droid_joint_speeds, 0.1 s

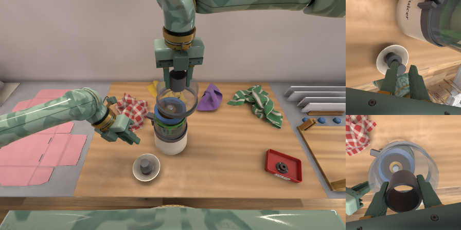R joints 112 13 -103 91 -102 97 -142, 444 -13 360, 0 0 -100, 12 -99 0, 48. L joints 52 53 -70 118 102 -79 69, 353 140 172, -8 -46 -89, -16 -87 46, 20. Torso joints 415. Base. Head 0 54. Camera 115 1 662, 58 0 -81, 0 -100 0

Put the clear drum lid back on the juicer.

[0.00, -0.04, 0.00, -0.04, 0.00, 0.01, 0.00, 0.66, -0.92, 0.38, 0.19, -0.23, -0.11, 1.21, -1.17, 0.81, 0.000, 0.000, 0.000, 0.00, 0.00, 0.00]
